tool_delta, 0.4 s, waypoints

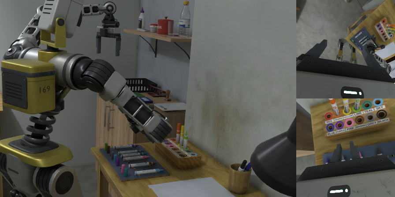R 47 564 1577, 57 78 24, 38 0 -93, 26. L -184 200 1764, 0 100 0, 81 0 -58, 110. Base. Camera 1400, 1 23 97, 100 -6 0

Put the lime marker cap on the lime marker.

R393431423500453500500 L500500500
